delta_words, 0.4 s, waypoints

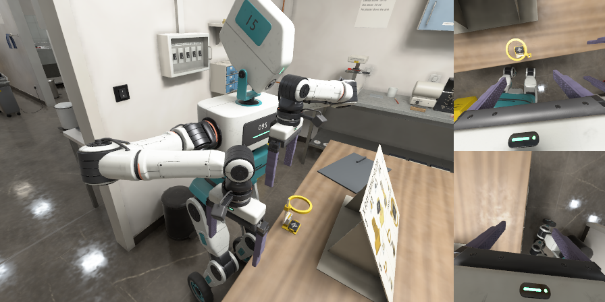R 32 511 386, -1 100 0, -81 -1 59, 128. L 175 403 574, 0 100 -1, -58 -1 -81, 128. Base. Camera 640, 1 50 86, 100 -3 0

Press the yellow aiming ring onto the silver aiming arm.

done
